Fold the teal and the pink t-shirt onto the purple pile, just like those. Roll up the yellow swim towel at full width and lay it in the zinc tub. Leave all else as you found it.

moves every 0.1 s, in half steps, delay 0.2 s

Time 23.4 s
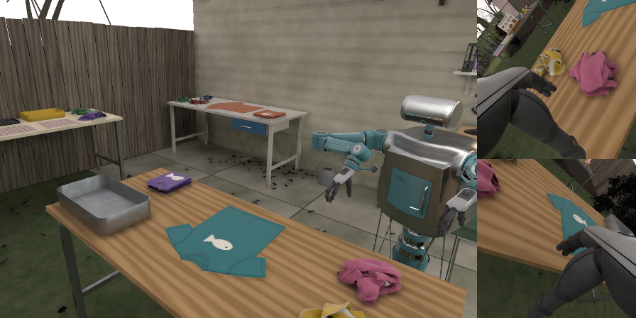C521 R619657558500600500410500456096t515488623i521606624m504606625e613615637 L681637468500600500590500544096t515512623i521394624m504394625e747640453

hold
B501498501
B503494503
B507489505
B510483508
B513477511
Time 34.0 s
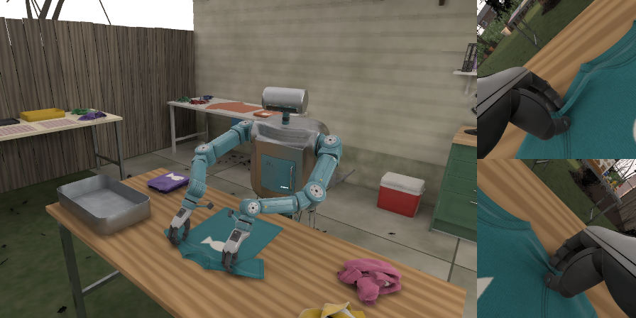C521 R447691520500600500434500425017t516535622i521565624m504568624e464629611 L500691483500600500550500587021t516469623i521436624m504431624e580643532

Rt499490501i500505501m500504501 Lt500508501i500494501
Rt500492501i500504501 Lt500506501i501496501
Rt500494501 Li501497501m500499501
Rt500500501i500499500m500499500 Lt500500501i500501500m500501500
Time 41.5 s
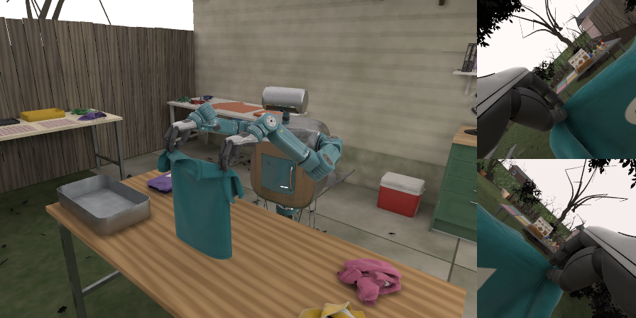C521 R444591518466585459446447435000t516544622i523555625m505554624e456590620 L494591476466585459554553565000t516455622i521442625m503448623e582606523

hold
hold
hold
hold
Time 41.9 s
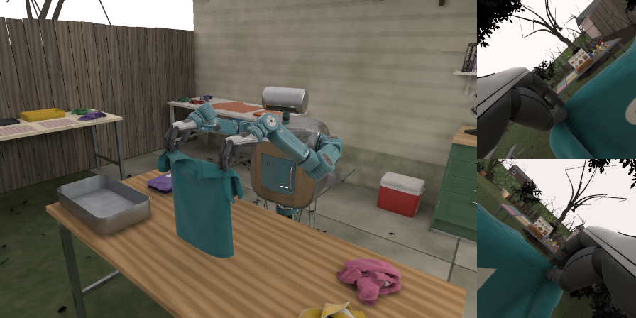C521 R444591518466585459446447435000t516544622i523555625m505554624e456590620 L494591476466585459554553565000t516455622i521442625m503448623e582606523

hold
hold
hold
hold
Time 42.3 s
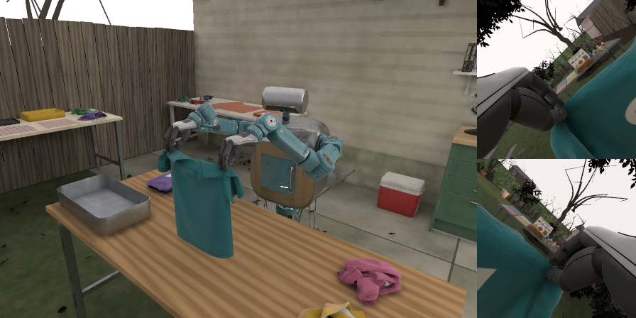C521 R444591518466585459446447435000t516544622i523555625m505554624e456590620 L494591476466585459554553565000t517455622i521442625m503448623e582606523

hold
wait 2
R501500498 L501500498
R497500495 L499500496 B498501499
R495500490 L496500493 B495502498
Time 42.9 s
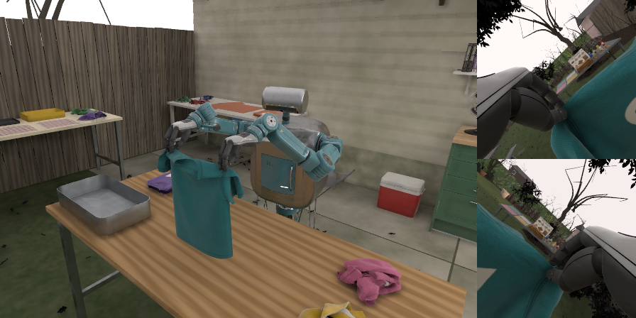C521 R444591517466585459446447435000t516544622i523555625m505554624e457590620 L494591476466585459554553565000t517455622i521442625m503448623e582606523

R495498488500498500500 L495498490500498500500 B493503497
R494498486 L496498486 B492503496
R489500480500498500500 L492500483500498500500 B490504495
R487500475500498500500 L489500480 B488505495
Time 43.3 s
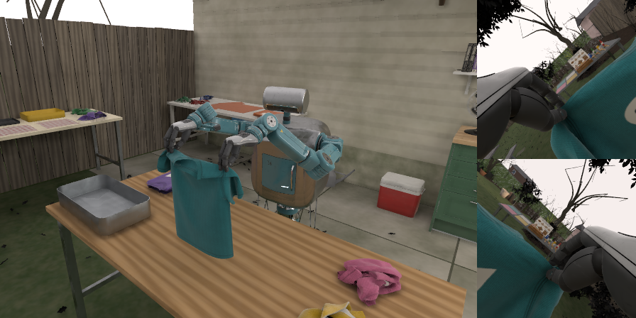C521 R444591517466585459446447435000t516544622i523555625m505554624e460590621 L494591476467585459554553565000t517455622i521442625m503448623e582605525

R487498473500498500500 L492498479499498502500 B487505494
R488498471 L492498477499496502500 B486505494
R485500473500498500500 L488500476 B486505494
R485500473500496500500 L488500476500498500500 B486505494
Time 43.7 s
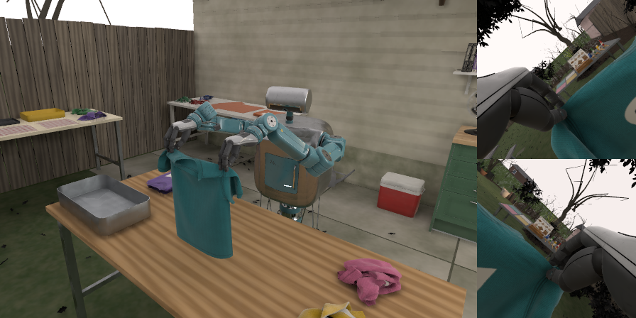C521 R444591518466585460446447435000t516544622i523555625m505554624e469590622 L494591476466585459554553565000t517455622i521442625m503448623e582603530

R488500471 L490500476500498500500 B487505494
R487500473498498501500 L492500479 B488505494
R488500476498498501500 L492500479500498500500 B489505494
R487500480500498500500 L491500483 B490504495
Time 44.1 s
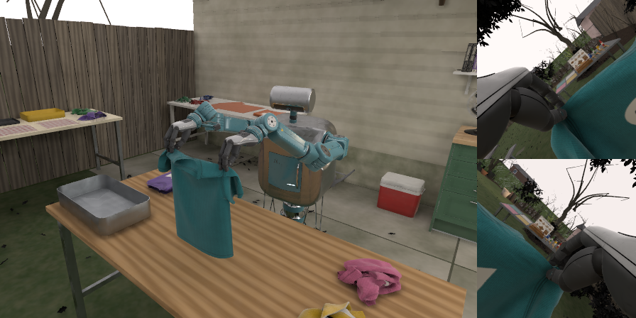C521 R444591518466585460446447435000t516544622i523555625m505554624e478589622 L494591476466585460554553565000t517455622i521442625m503448623e582600536

R491498483 L494500486498498499500 B491503496
R493498488 L497500489498498499500 B493503497
R496500493 L498498493 B496502498
L497500495
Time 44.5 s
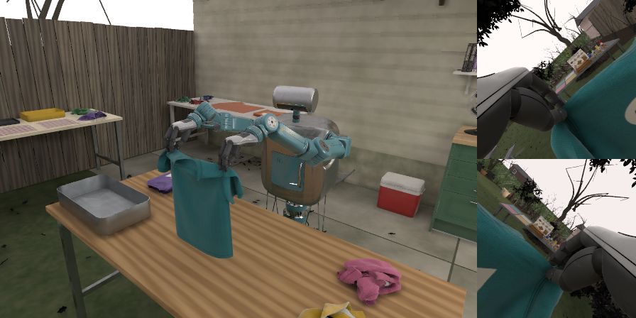C521 R444591518466585460445447435000t516544622i523555625m505554624e487589621 L494591476466585459555553565000t517455622i521442625m503448623e582597540

hold
R498500499
L502500501
hold
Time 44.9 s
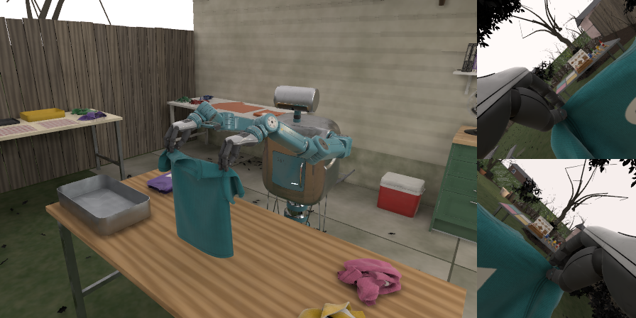C521 R444591518466585460445447435000t516544622i523555625m505554624e488589620 L494591476466585459555553565000t517455622i521442625m503448623e581597541

hold
hold
hold
hold
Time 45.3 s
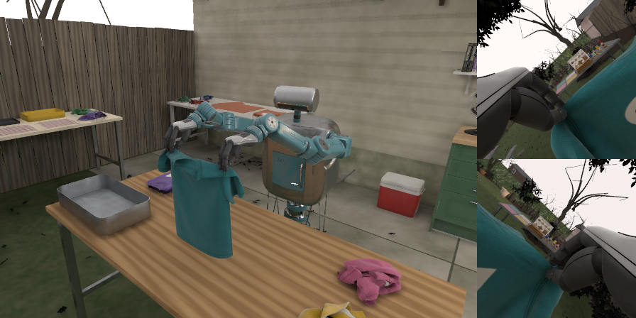C521 R444591518466585459445447435000t516544622i523555625m505554624e488589620 L494591476466585459555553565000t517455622i521442625m503448623e581597541

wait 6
R501506502502496499500 L501506502502504499500
R503514505505490497500 L505514504503508497500
R506526508508484494500 L509526505506514493500
R509536511509480492500 L512536508509520490500
R512542514511478491500 L514542515512522489500
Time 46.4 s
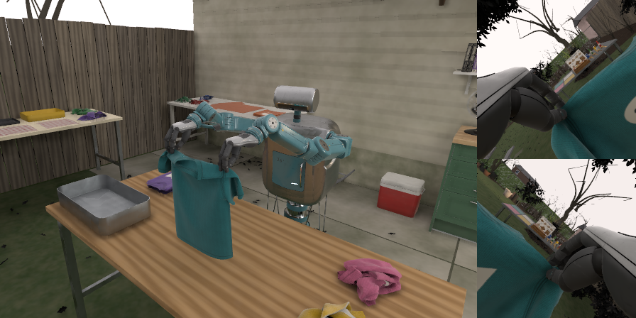C521 R444593518469586460448450431000t516544622i523555625m505554624e485590622 L494593477466586462558551563000t517455622i521442625m503449623e583599539

R513546519513478491500 L518546518512520489500
R518548522512478493500 L519548520510520488500
R520548525512480493500 L520548523510518488500
R521548527512484493500 L521548527509516490500
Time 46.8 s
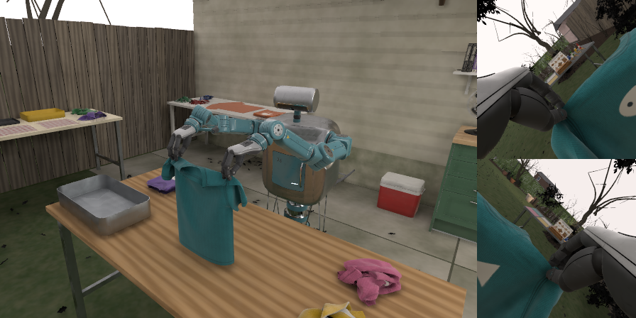C521 R448604522481591464458459419000t516544622i523555625m505554624e479595627 L498604481469592475572540556000t517455622i521442625m503449623e587605536

R523548528512484493500 L525548528507514490500
R526550531512484495500 L528548531507514490500
R528548533512486495500 L528548533508514488500
R530548538512486495500e475520536 L531548536508514488500
